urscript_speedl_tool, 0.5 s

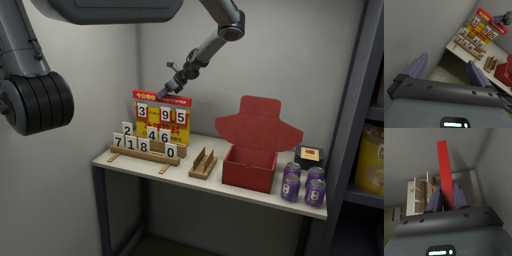R -139 452 1470, -70 67 25, 33 0 94, 29. L -457 293 926, 0 64 77, 99 -13 10, 94. Base. Camera 711, 1 39 92, 100 -4 0

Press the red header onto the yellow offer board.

speedl(in_tool([-0.011, 0.003, 0.011, 0.00, 0.00, 0.00]), a=5) # right
rq_move(254) # right
speedl(in_tool([0.000, 0.000, 0.000, 0.00, 0.00, 0.00]), a=5) # left
rq_move(0) # left
set_base([0.000, 0.000, 0.000])
